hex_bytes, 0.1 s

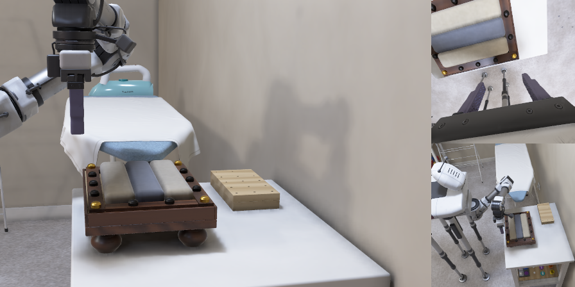R -229 164 937, 0 100 -1, 23 -1 -97, 80. Base. Camera 384, 0 20 98, 100 -2 0

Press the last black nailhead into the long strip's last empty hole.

80080080080080080046A800800800
